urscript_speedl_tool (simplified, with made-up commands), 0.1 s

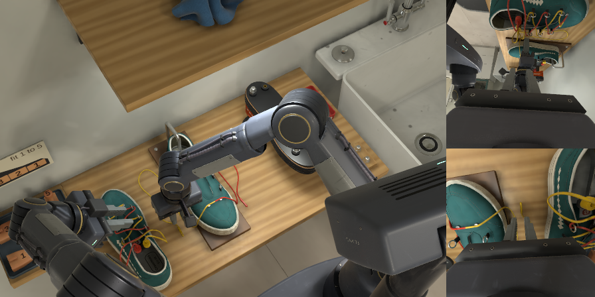R -103 1279 595, -3 100 -1, -88 -3 -47, 15. L -205 1094 508, 60 71 37, -52 0 86, 22. Base. Camera 2135, 0 85 53, 100 -1 0

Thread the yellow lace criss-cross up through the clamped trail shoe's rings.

right: speedl(in_tool([0.002, 0.001, 0.040, 0.00, 0.00, 0.00]), a=5)
right: rq_move(219)
left: speedl(in_tool([0.000, 0.000, 0.000, 0.00, 0.00, 0.00]), a=5)
left: rq_move(203)
set_base([0.000, 0.000, 0.00])
